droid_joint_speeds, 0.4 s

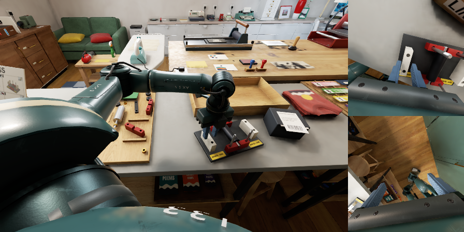R joints 128 83 -103 122 -72 109 -80, 319 -362 1094, -2 0 -100, -85 -53 2, 110. L joints 76 45 -80 105 -100 92 119, 451 192 911, 1 1 -100, 87 -50 0, 27. Torso joints 392. Base. Head 41 42. Camera 92 55 1327, 56 49 -67, 66 -75 0

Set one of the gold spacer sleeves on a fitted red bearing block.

[0.00, 0.00, 0.00, 0.00, 0.00, 0.00, 0.00, 0.00, 0.34, 0.12, 0.16, 0.16, 0.38, 0.32, -0.24, 0.74, 0.002, 0.000, 0.000, 0.000, 0.00, 0.00]
